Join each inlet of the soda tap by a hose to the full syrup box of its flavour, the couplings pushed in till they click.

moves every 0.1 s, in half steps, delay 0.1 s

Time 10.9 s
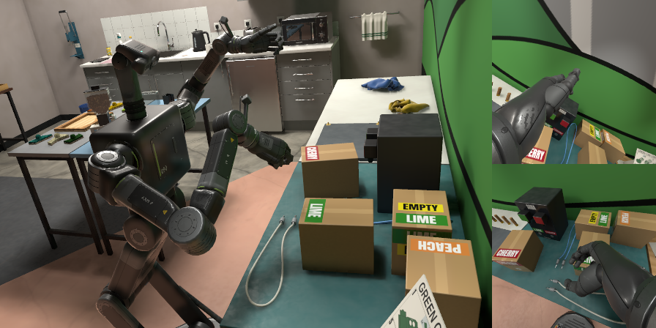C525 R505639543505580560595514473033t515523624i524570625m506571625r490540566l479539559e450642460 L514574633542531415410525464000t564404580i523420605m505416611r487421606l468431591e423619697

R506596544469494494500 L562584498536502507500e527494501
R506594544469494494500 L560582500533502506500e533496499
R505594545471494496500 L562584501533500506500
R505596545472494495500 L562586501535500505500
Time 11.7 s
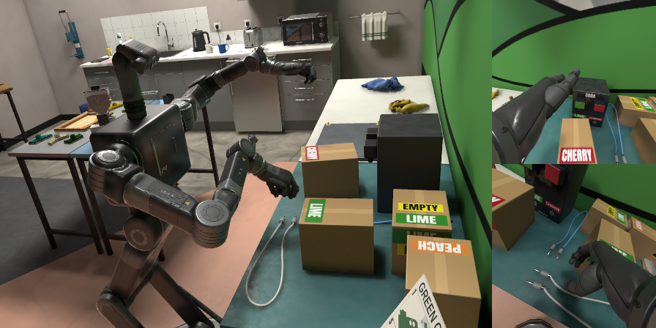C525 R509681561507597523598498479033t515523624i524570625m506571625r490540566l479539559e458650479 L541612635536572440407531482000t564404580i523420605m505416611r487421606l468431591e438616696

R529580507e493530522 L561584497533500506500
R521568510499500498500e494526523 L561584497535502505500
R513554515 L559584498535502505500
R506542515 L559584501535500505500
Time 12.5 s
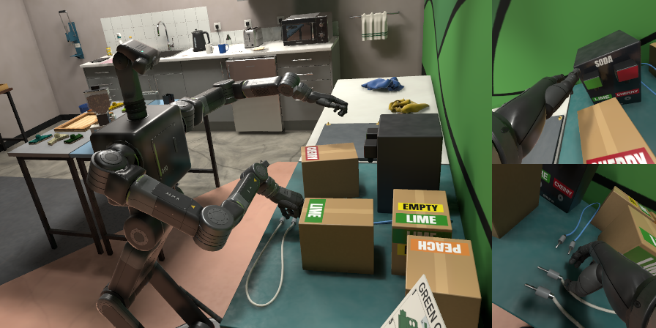C525 R516705566507598518598496480033t515523624i524570625m506571625r490540566l479539559e457659488 L567650637528594482404528500000t564404580i523420605m505416611r487421606l468431591e463621687

L547574497523500501500
L538566498514500500500
L528554498e525512480
L520542498
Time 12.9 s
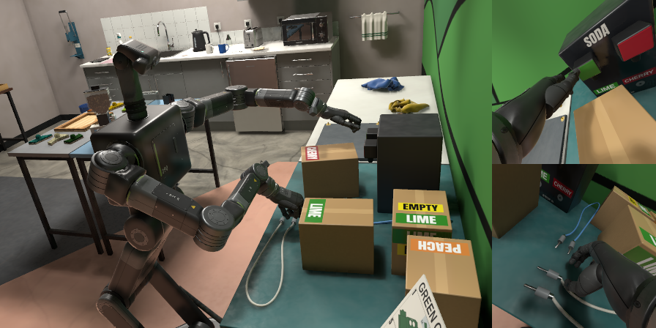C525 R516705566507598518598496480033t515523624i524570625m506571625r490540566l479539559e457659488 L578667637526597498404526505000t564404580i523420605m505416611r487421606l468431591e473626680

L511522498
hold
hold
hold
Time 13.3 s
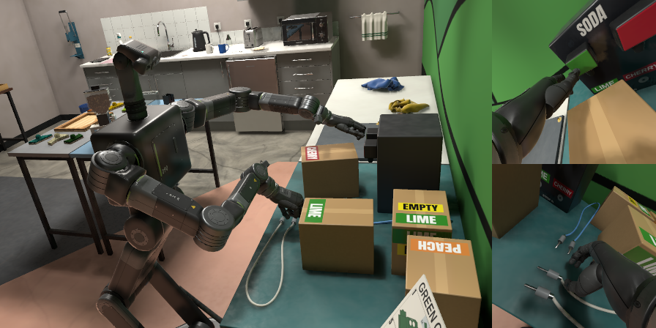C525 R516705566507598518598496480033t515523624i524570625m506571625r490540566l479539559e457659488 L581673637526596499404526505000t564404580i523420605m505416611r487421606l468431591e476627677

hold
hold
L496496498
R496496498 L495494496
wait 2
L497494499
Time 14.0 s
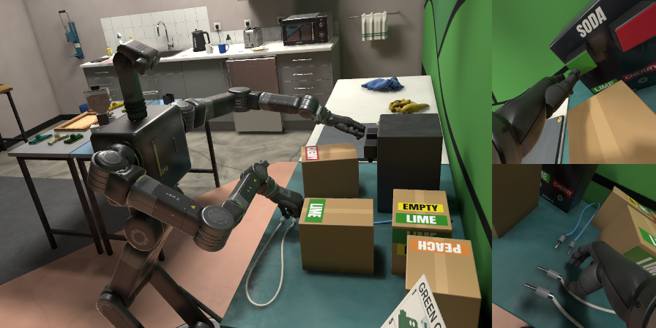C525 R516705566507598518598496480033t515523624i524570625m506571625r490540566l479539559e457659488 L580673637526596499404526505000t564404580i523420605m505416611r487421606l468431591e476627678

hold
L500504500
L504522502
L507538503
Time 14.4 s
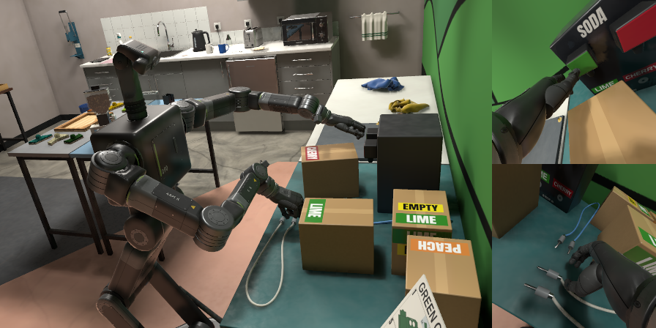C525 R516705566507598518598496480033t515523624i524570625m506571625r490540566l479539559e457659488 L581673637526596499404526505000t564404580i523420605m505416611r487421606l468431591e476627678

L506544501
L502540499
L497530499
L491520501499498498500
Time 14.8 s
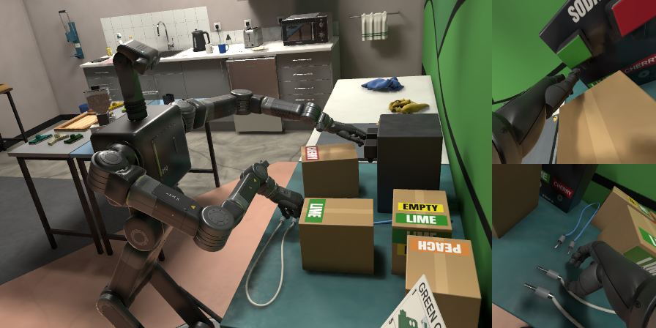C525 R516705566507598518598496480033t515523624i524570625m506571625r490540566l479539559e457659488 L582682637526597498404526505000t564404580i523420605m505416611r487421606l468431591e477630676

L478508503499496498500
L467498506502494499500
L461496507502492499500
L461498510500490500500r500503499
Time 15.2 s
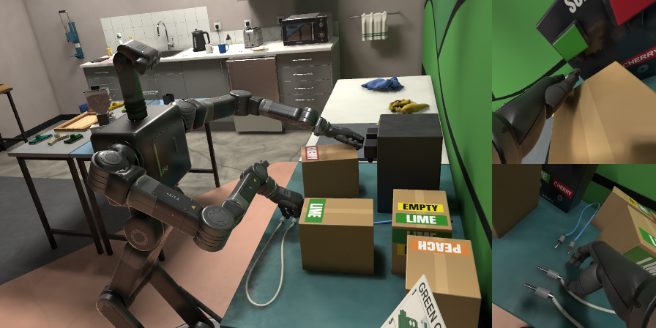C525 R516705566507598518598496480033t515523624i524570625m506571625r490540566l479539559e457659488 L579685638527596499404527503000t564404580i523419605m505416611r487419607l468431591e475630678

L456498513501488502500r500508498
L448498516500488500500i500507498m500503499r499509498
L443498515500486500500m500505499r499514498
L439498513500486500500i500511498m500507499r500516498
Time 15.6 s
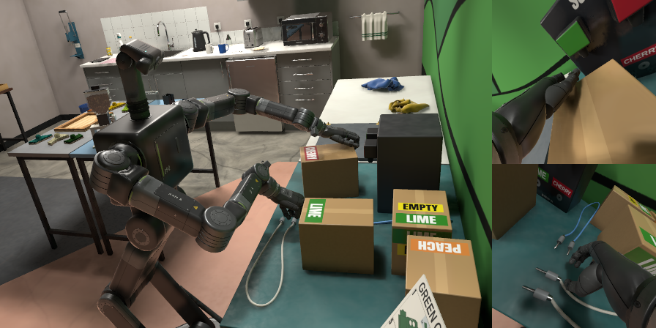C525 R517705565507598518598497480033t515523624i524570625m506571625r490540566l479539559e457659487 L575685640526596501404526497000t564404580i523411606m504411612r487409608l468431591e471629681

L441498507501488497500i500512497m501508499r500517497
L446498503501488497500i500513497m501508498r501516496
L450500501500488500500i500514496r501517495
L451498500500490500500i500514496m500506498r501517494
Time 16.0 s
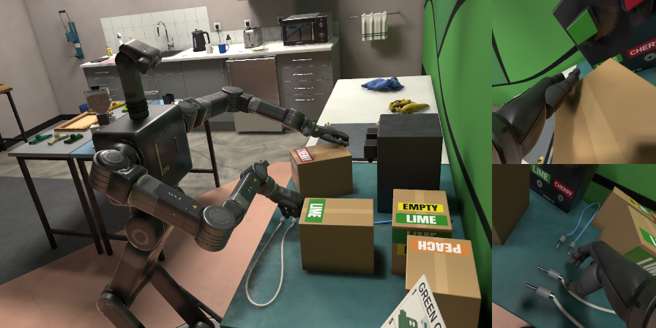C525 R516705566507598518598496480033t515523624i524570625m506571625r490540566l479539559e457659487 L565685645526596503404526488000t564404580i523414606m505415612r486415608l468431591e465627685

L448498499501490497500i500514495r501517493
L446498499501490497500i500514495r501517493
L447498498501492497500r501516493
L457496494501494497500i500512496m500501500
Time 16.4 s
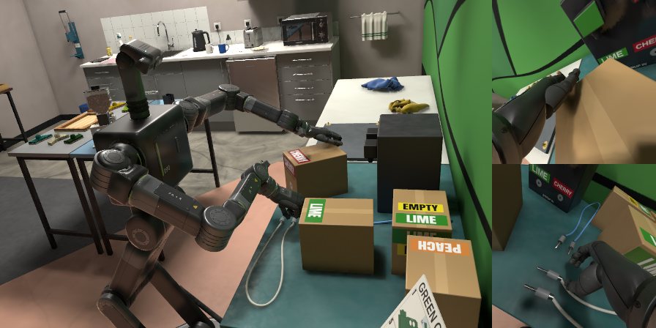C525 R516705566507598518598497480033t515523624i524570625m506571625r490540566l479539559e457659487 L559685648526597505405526480000t564404580i523418605m505419610r486421605l468431591e461625688

L472496490m500499501
Lm500497501r501511495
Lm500496501
Lr501508496
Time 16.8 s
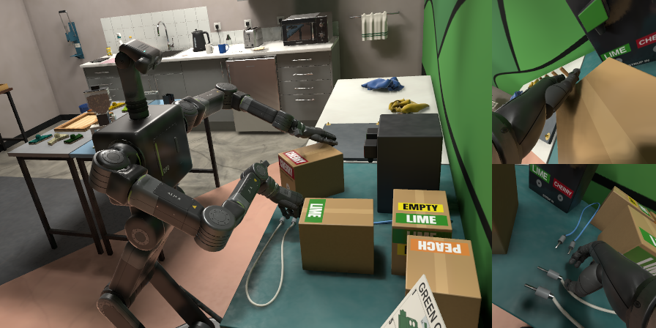C525 R516705566507598518598496480033t515523624i524570625m506571625r490540566l479539559e457659487 L555685649526596506406526477000t564404580i523421604m505419611r486425604l468431591e459624689

Li500508497r501507497
Li500508498r501506497
L490494485i500507498r501505498
L498484487502502499500r501504498
L505468489i500506498r501503499
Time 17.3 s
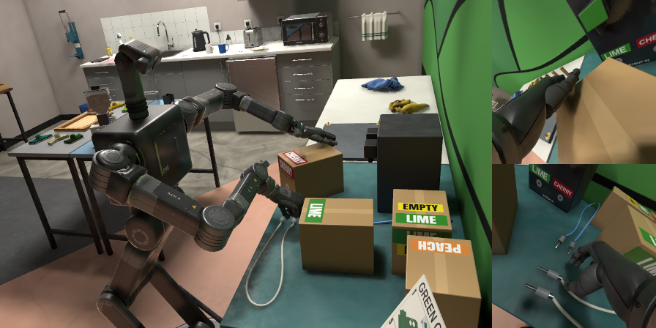C525 R516705566507598518598496480033t515523624i524570625m506571625r490540566l479539559e457659487 L555685649526596506406526477000t564404580i523422604m505416611r487426604l468431591e459624689

L495442486i500505499r501502499
L480426482i500503499r501500500
L467426477i500501500r500497501
L464438476i500495501r499494502
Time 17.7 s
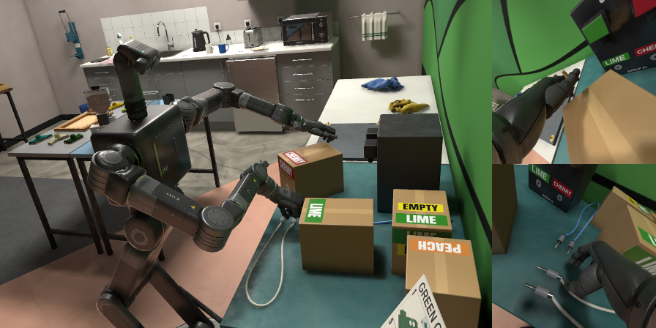C525 R515705565507598519598496480033t515523624i524570625m506571625r490540566l479539559e457659487 L554675646526596506406527478000t564404580i523427603m505416611r488428603l468431591e458622689

L464452476i500493502
L471462479r499496501
L483476485
Lr500499501
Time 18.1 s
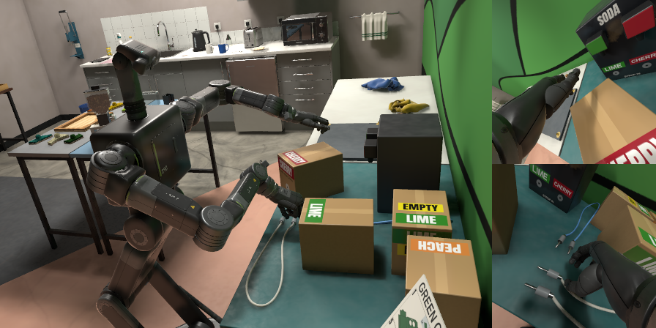C525 R515705566507598518598496480033t515523624i524570625m506571625r490540566l479539559e457659488 L546664642526596506406527478000t564404580i523420605m505416611r487422605l468431591e455620690

hold
hold
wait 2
Lt507509506i500497506m500499501r500501500
Lt512537524i500489516m500494506r500511496l501504499
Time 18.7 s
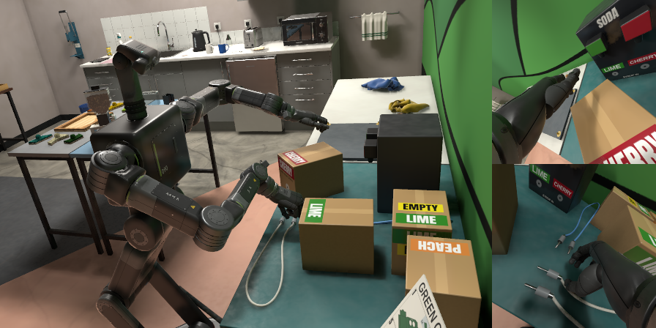C525 R516705566507598518598496480033t515523624i524570625m506571625r490540566l479539559e457659488 L546664642526596506406527478000t564404580i523420605m505416611r487421606l468431591e455620690

Lt495568540i500480518m501487511r501527484l503515493
Lt457588538i501475510m501481512r503534473l507525482
Lt446573521i500490504m501488507r503525469l508524474
Lt457540506i500500502m501493503l508513479
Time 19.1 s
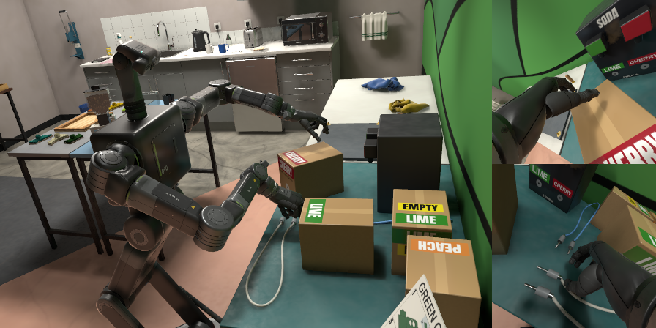C525 R516705566507598518598496480033t515523624i524570625m506571625r490540566l479539559e457659488 L546664641526596506406527478053t562467619i523397624m505402622r488448591l470447584e455620690

Lt482520497i500501501m501497501l505504488
Lt492508498r500501494l502501494
Lt494505498l501501496
R498500501
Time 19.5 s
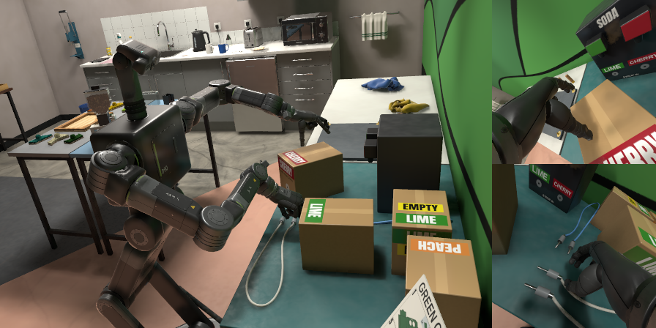C525 R515705566507598518598496480033t515523624i524570625m506571625r490540566l479539559e457659488 L546664641526596506406527478096t520511624i524395625m507394625r490459569l478461562e455620690

R499510516497504502500
R498520533493506505500
R497530538493506505500
R497536531492506503500
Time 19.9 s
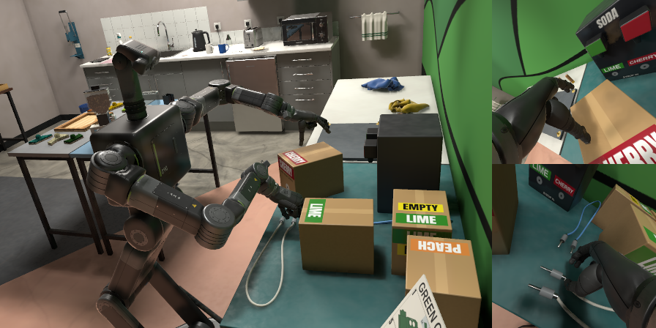C525 R516708570506599515597498477033t515523624i524570625m506571625r490540566l479539559e458660496 L546664641526596506406527478096t515513623i524394624m507394625r490460566l478461560e455620690

R497532517
R499522506e499502516
R499512498 L498496497
hold
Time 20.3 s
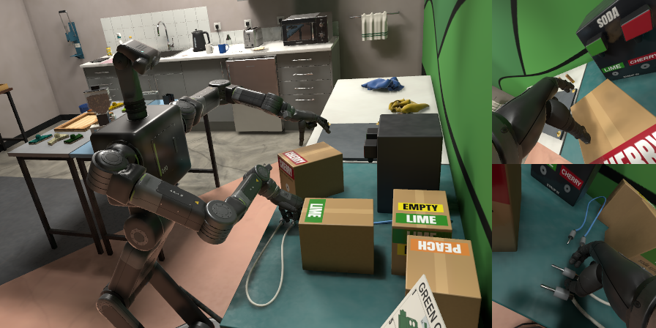C525 R516714573505599512597498475033t515523624i524570625m506571625r490540566l479539559e458662500 L546664642526596506406527478096t515513623i524394624m507394625r490460566l478461560e455620690

hold
hold
Rt500502500i500498500m500497500
Rt500504500i500496500m500495500
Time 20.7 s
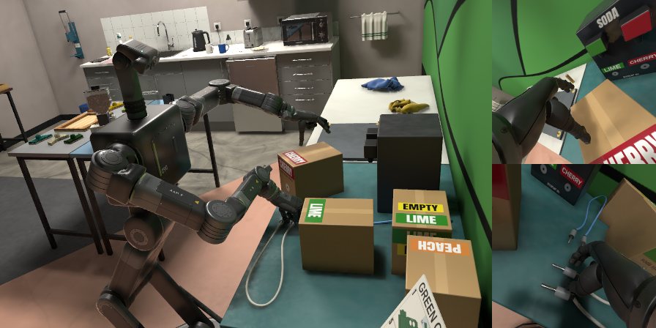C525 R516714574505599513597498475033t515523624i524570625m506571625r490540566l479539559e458662500 L546664642526596506406527478096t515513623i524394624m507394625r490460566l478461560e455620690

Ri500496500m500495500
Rt500504500i500496500m500495500
Rt500503500i500496500m500495500
Rt500503500i500496500m500495500
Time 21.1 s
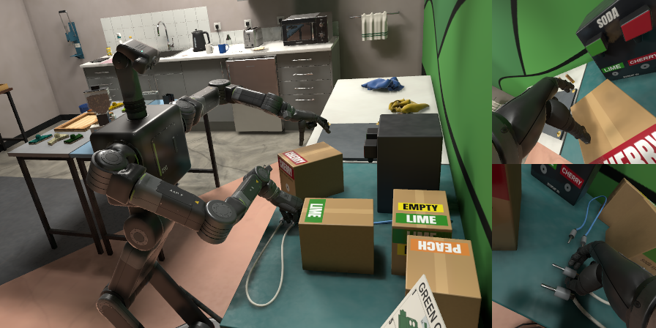C525 R516714574505599513597498475023t515527624i524566625m506565625r490540566l479539559e458662500 L546664642526596506406527478096t515513623i524394624m507394625r490460566l478461560e455620690

Rt500503500i500496500m500495500
Rt500503500i500496500m500495500
Rt500504500i500496500m500497500
Rt500499500i500495500m500500499
